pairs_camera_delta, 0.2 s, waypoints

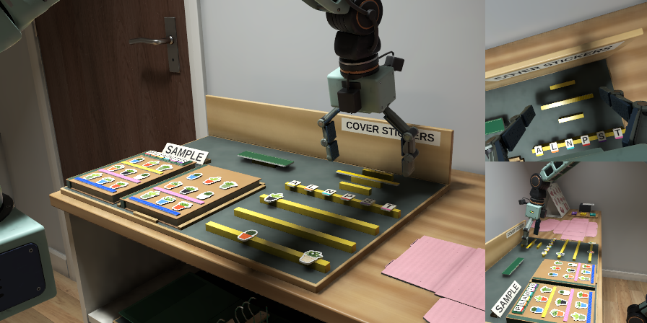R 228 7 1012, 19 86 47, 75 18 -64, 138. Camera 400, -6 -94 -33

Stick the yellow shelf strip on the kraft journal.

position x=-1 y=+5 z=+2 rotation rx=+0.1 ry=+0.1 rz=-0.1
